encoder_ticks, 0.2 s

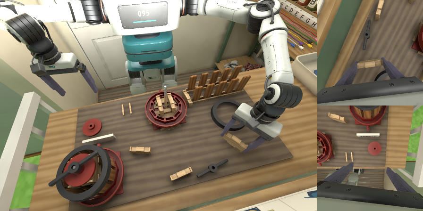R joints 119 64 -103 112 -73 97 -132, 400 -300 219, 0 0 -100, 0 -100 0, 128. L joints 100 36 -117 55 -65 69 -36, 633 317 92, 14 -14 -98, -76 -65 -1, 87. Torso joints 379. Base. Camera 797 26 664, -54 0 -84, 8 100 -5
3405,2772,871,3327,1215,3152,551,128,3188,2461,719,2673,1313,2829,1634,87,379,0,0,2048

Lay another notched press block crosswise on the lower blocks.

3404,2772,871,3327,1214,3151,550,128,3273,2498,686,2883,1260,2794,1913,77,379,0,0,2048
